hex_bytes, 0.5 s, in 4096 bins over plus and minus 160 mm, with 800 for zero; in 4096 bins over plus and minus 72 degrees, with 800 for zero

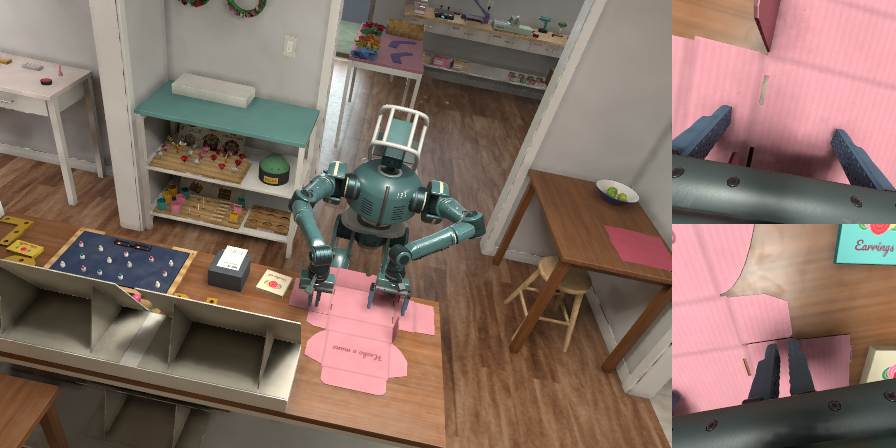R 109 1179 1133, 1 100 0, -100 1 7, 11. L 369 1216 1175, -4 96 -28, -99 0 13, 110. Base. Camera 1233, 9 59 80, 99 -16 0

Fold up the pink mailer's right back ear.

88E94B7CE8088037E8FFF800800800800800800000800800800
